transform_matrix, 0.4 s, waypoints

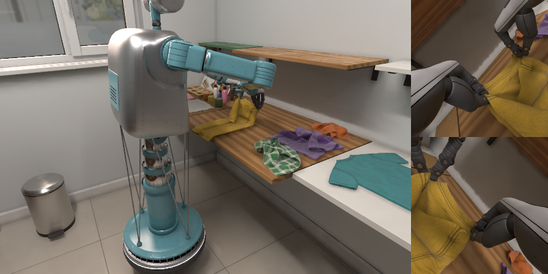R 584 -75 891, 26 8 -96, 92 28 27, 0, tips 15 38 124, 21 50 125, 5 48 125. L 563 70 912, 29 -9 -95, -91 28 -30, 0, tips 15 -36 124, 21 -50 126, 5 -50 125. Base. Camera -339 -1116 1328, 45 79 -41, 87 -50 -2
right matrix: -0.293 0.921 0.258 0.584 0.956 0.282 0.078 -0.075 -0.001 0.269 -0.963 0.891; gripper: 0.000; thumb: 0.015 0.038 0.124; index: 0.021 0.050 0.125; middle: 0.005 0.048 0.125
left matrix: -0.292 -0.913 0.286 0.563 -0.956 0.279 -0.087 0.070 0.000 -0.299 -0.954 0.912; gripper: 0.000; thumb: 0.015 -0.036 0.124; index: 0.021 -0.050 0.126; middle: 0.005 -0.050 0.125
base: 0.000 0.000 0.000

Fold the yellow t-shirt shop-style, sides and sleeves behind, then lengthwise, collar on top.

right matrix: -0.293 0.945 0.144 0.615 0.956 0.290 0.046 -0.075 0.001 0.151 -0.989 0.859; thumb: 0.021 0.076 0.104; index: 0.018 0.024 0.112; middle: 0.005 0.035 0.117
left matrix: -0.293 -0.937 0.192 0.591 -0.956 0.287 -0.056 0.071 -0.002 -0.200 -0.980 0.887; thumb: 0.020 -0.075 0.104; index: 0.018 -0.022 0.110; middle: 0.005 -0.036 0.117
